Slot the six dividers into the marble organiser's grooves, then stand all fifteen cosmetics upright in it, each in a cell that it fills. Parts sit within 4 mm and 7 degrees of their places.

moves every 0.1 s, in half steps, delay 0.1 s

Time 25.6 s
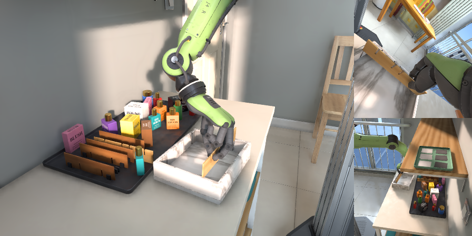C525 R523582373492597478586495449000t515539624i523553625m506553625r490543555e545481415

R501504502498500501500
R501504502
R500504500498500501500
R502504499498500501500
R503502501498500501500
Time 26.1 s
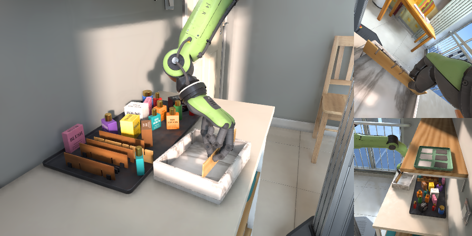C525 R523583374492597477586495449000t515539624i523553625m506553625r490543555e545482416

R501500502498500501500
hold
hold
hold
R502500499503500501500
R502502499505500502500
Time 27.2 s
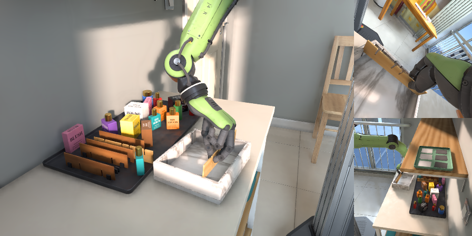C525 R523583374491597479586497449000t515539624i523553625m506553625r490543555e545481415

R500502500
hold
R502502499
R500504500e500508500
R500506500e500512500
R500508500e500510500
R500508500e500508500
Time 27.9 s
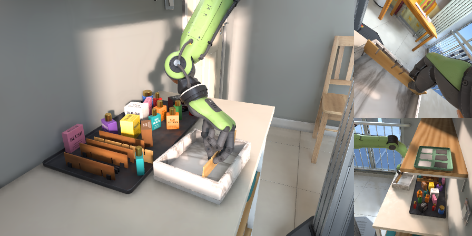C525 R523584374491597479586497449000t514539624i523553625m506553625r490543555e545483415

R502508499e500510500
R502508499e500510500
R501510502e500510500
R500510500e500512500
R500510500e500512500
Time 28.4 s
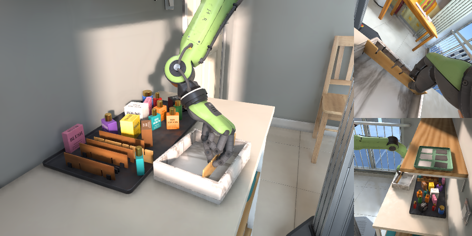C525 R523587374491597479586497449000t514539624i523553625m506553625r490543555e545485415

R502510499e500510500
R502510499e500510500
R502508499e500510500
R502508499e500510500
R502506499e500510500
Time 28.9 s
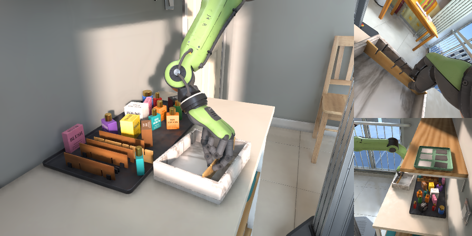C525 R523589374491597479586497449000t514539624i523553625m506553625r490543555e545488415

R500506500e500508500
R500504500e500506500
R502504499e500506500
Re500504500
R502502499
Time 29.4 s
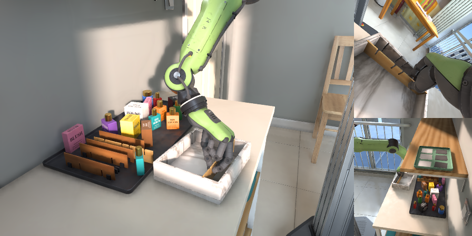C525 R523591374491597479586497449000t514539624i523553625m506553625r490543555e545489415

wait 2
Rt500509497i500497498m500497498
R500498500t500505499i500499500m500499500
R500498500499500498500t500499500i500501500m500501500
Rt500498500i499501500m500501500
Rt500497500i500503500m500503500
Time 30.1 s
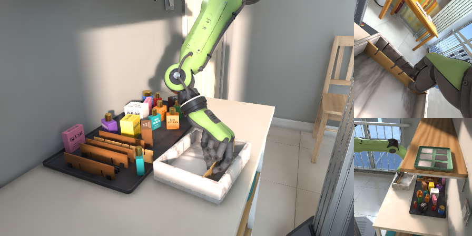C525 R523591374491597479586497449002t514537624i523554625m506554625r490543555e545489415

Rt500497500i500504500m500504500
Rt500497500
Ri500504500m500504500r500498504
R500498500t501499500r500497506
R500490500r500498508e499492498
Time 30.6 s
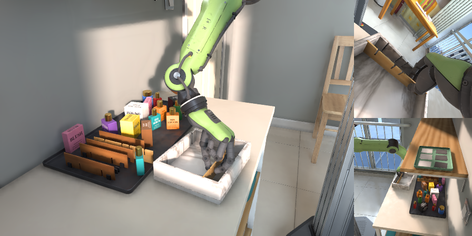C525 R523590374491597478586497449010t514533624i523559625m506559625r490541559e545489415

R502474499e499476498
R502456499r500500504e499460498
R503446501m501501500e499452498
R503444501e498452496
R503448501r500500501e499452498
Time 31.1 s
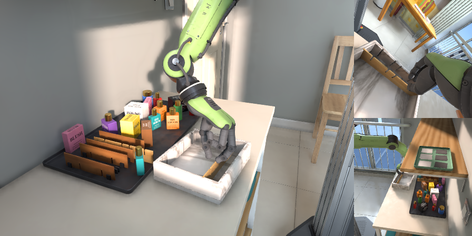C525 R523580374492597478586496449012t515533624i523560625m506560625r490541565e545479415

R502458499501500502500e500454500
R503474501e500468500
hold
hold
hold
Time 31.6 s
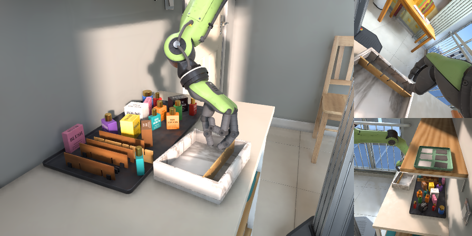C525 R523574374491597479586497449012t515533624i523560625m507561625r490541566e545473415

hold
hold
R499502492497512499500t500502500
R496506482496522500500t501506498i500498499m499498499r500500499
R494506476495532498500t500501500i500501500m499500500r500499500
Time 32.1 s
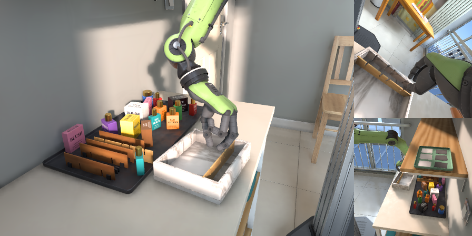C525 R523575372490597478582495443009t515536624i523559625m506560625r490541566e545474417

R493506470491536495500t500504499i500499500m500498500r500500499
R494506468490538493500t500506498i500497499m500497499r500500497
R494506468490536493500t501509497i499495499m500496498
R492504466490536493500t500496502i500500501m500500501r500500502
R491504465490536491500t500495502i500503501m500501501r500500503
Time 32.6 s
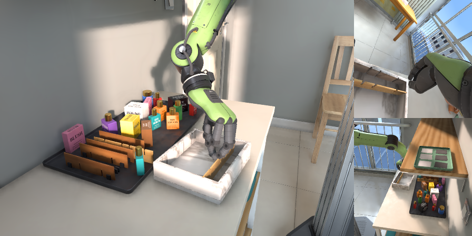C525 R521576364488596475558486420000t516542622i523556624m506557624r490540563e547480424

R490504463490536491500t500501500i501500500m500499500r500500501
R488502464490536491500t499497501i501500501m500500501r500500501
R486502463490536491500i500500501m500501501
R486502463490536491500
R484500463491536489500t500498500
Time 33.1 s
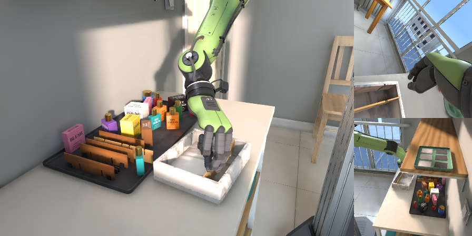C525 R518577354487595470528475407007t515536625i524558626m506558625r490540566e550488428

R480498465491536489500
R476498467490536491500
R475498467490536491500
R474498470490536491500
R472498471491538491500
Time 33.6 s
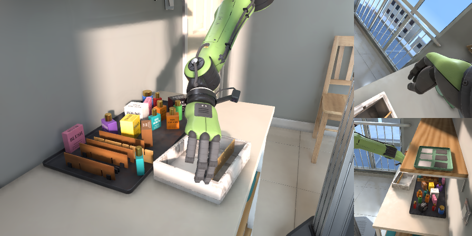C525 R511576345485593467494466406008t515535624i523558626m506559625r490540566e553495429

R471498474491538491500
R468498477490536491500
R467498480490536491500
R466498482491536491500
R468498486491536491500
